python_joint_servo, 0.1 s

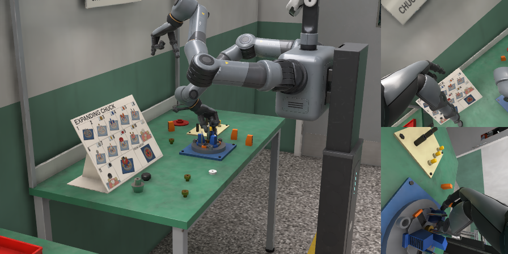R joints 95 22 -112 74 125 -98 150, 483 -78 79, -49 16 -85, -23 -97 -5, 15, tips 17 24 123, 25 68 125, 6 43 69, -13 41 60. L joints 75 69 -37 113 74 -98 56, 578 184 467, 0 0 -100, -100 0 0, 71, tips 17 13 122, 29 -105 124, 6 -44 75, -13 -40 67. Torso joints 697. Base. Camera -458 1934 813, 44 -84 -31, -89 -46 0
right.servo_j([1.666, 0.388, -1.955, 1.289, 2.186, -1.706, 2.624])
right.gripper.move(0.015)
right.move_thumb(0.017, 0.024, 0.123)
right.move_index(0.025, 0.068, 0.125)
right.move_middle(0.006, 0.043, 0.069)
right.move_ring(-0.013, 0.041, 0.060)
left.servo_j([1.316, 1.198, -0.649, 1.979, 1.297, -1.702, 0.979])
left.gripper.move(0.071)
left.move_thumb(0.017, 0.013, 0.122)
left.move_index(0.029, -0.105, 0.124)
left.move_middle(0.006, -0.044, 0.075)
left.move_ring(-0.013, -0.040, 0.067)
torso.move(0.697)
base.move(0.000, 0.000, 0.000)

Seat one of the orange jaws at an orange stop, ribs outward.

right.servo_j([1.684, 0.405, -1.946, 1.309, 2.195, -1.718, 2.630])
right.move_index(0.025, 0.069, 0.125)
right.move_middle(0.006, 0.043, 0.073)
right.move_ring(-0.013, 0.041, 0.066)
left.servo_j([1.316, 1.198, -0.649, 1.980, 1.297, -1.702, 0.979])
left.move_index(0.029, -0.105, 0.123)
left.move_middle(0.006, -0.044, 0.076)
left.move_ring(-0.013, -0.040, 0.068)
